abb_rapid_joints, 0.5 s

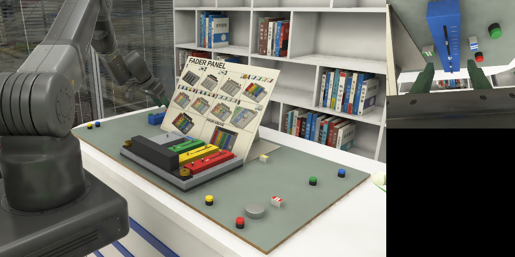R joints -46 70 59 -47 35 -98, 687 443 76, 57 -2 -82, 2 100 -1, 56. Torso joints 449. Base. Camera -123 -640 465, 63 70 -34, 74 -67 -1
MoveAbsJ [-45.6,70.1,58.5,-46.7,35.5,-98.4], vmax, fine, tool0;
g_MoveTo 55.5;
Set_torso [448.9];
Set_base [0.0,0.0,0.0];

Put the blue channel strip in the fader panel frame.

MoveAbsJ [-45.4,69.9,59.0,-46.9,35.1,-98.0], vmax, fine, tool0;
